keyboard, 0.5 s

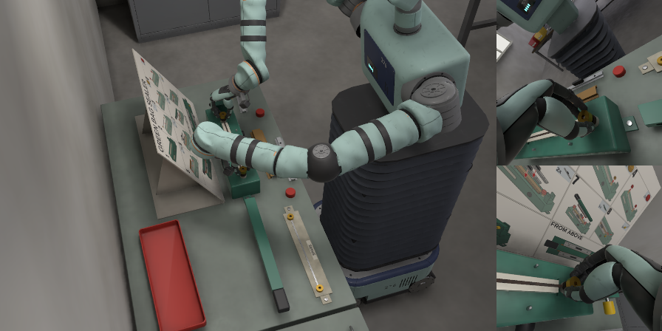R -107 1153 1174, 1 100 0, -95 0 31, 16, tips 13 24 105, 18 52 107, 3 53 106. L -44 1154 960, 0 100 -1, -75 0 -66, 16, tips 13 -24 105, 18 -54 105, 3 -52 106. Base. Camera 1245, -2 76 64, 100 3 0

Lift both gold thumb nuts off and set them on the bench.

R> d1 q46 x15 thumb 0 7 -2 index 0 -3 -1 middle 1 -2 -1 L> w1 q45 x16 thumb 1 -10 -1 index 0 4 -1 middle 0 0 -1
